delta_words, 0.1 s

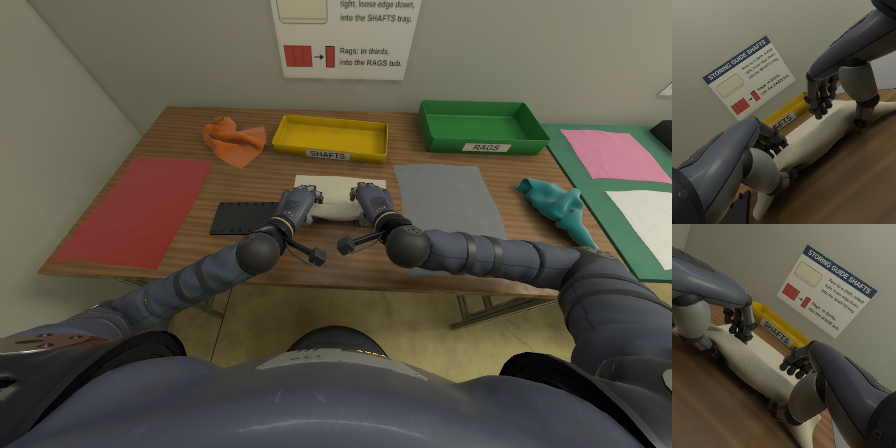R 55 473 339, -18 89 41, -16 -44 88, 48, tips 15 16 124, 21 78 125, 4 79 125, -13 79 121, -28 81 110. L -53 474 342, 23 84 49, -25 53 -81, 28, tips 15 -26 125, 21 -69 126, 4 -68 125, -13 -69 122, -28 -70 110. Base. Head 3 58. Camera 1351, 0 85 53, 100 0 0

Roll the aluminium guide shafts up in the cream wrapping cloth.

R up 1 near 2 tipaway 6 close 6t500504500i500498500m500498500r500495500l500496500 L right 0 close 1t501499499i500501499r500500500l500500500 B500500500
